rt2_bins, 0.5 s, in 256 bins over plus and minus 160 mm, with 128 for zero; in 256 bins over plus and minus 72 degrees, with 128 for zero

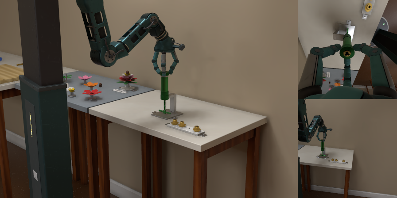R 451 22 207, 0 -1 -100, -99 15 0, 38, tips 0 -28 153, 23 13 153, -24 14 152. Base. Camera -654 -1651 663, 50 82 -28, 85 -52 -1

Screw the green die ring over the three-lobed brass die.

0 128 128 128 128 128 58 223 128 144 122 111 117 118 145 119 118 128 128 128
